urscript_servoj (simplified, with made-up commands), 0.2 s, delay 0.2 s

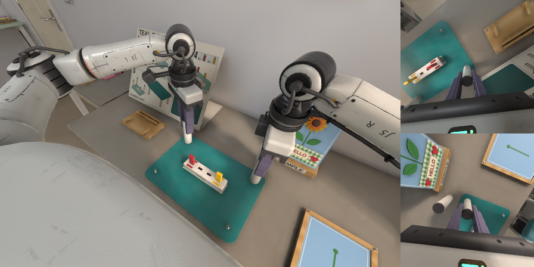R joints 83 2 -78 85 -99 101 159, 423 56 77, 0 0 -100, -98 -21 0, 27. L joints 77 64 -70 110 -93 99 -159, 424 316 75, 0 0 -100, 41 91 0, 27. Torso joints 375. Base. Camera 134 48 460, 55 41 -73, 59 -81 0
right: servoj([1.4426, 0.0370, -1.3559, 1.4851, -1.7200, 1.7654, 2.7775])
right: rq_move(201)
left: servoj([1.3366, 1.1136, -1.2240, 1.9243, -1.6237, 1.7349, -2.7807])
left: rq_move(201)
set_torso([0.375])
set_base([0.000, 0.000, 0.0000])

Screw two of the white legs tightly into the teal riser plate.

right: servoj([1.4400, 0.0377, -1.3528, 1.4843, -1.7231, 1.7682, 2.8710])
right: rq_move(171)
left: servoj([1.3350, 1.1146, -1.2227, 1.9253, -1.6240, 1.7345, -2.8768])
left: rq_move(171)
